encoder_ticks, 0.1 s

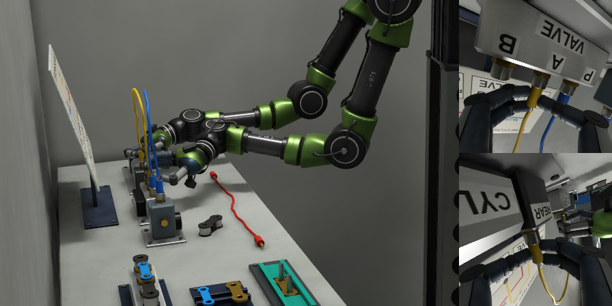R joints -13 26 63 69 -24 -156, 725 98 94, 25 97 -7, -95 25 17, 9, tips 0 -12 126, 12 12 129, -12 15 130. L joints -15 12 87 -75 -87 -4, 679 271 95, 86 49 -13, -51 83 -24, 7, tips 0 10 127, 12 -14 132, -12 -13 130. Torso joints 605. Base. Camera 368 2019 648, 6 -96 -28, -100 -5 -6
1900,2339,2769,2835,1772,273,9,0,-12,126,12,12,129,-12,15,130,1879,2183,3033,1197,1058,2006,7,0,10,127,12,-14,132,-12,-13,130,605,0,0,2048

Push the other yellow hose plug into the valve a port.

1901,2343,2756,2855,1775,251,0,0,3,116,12,-3,121,-12,-1,121,1878,2185,3025,1194,1058,2011,0,0,-1,120,12,-1,124,-12,-2,125,605,0,0,2048
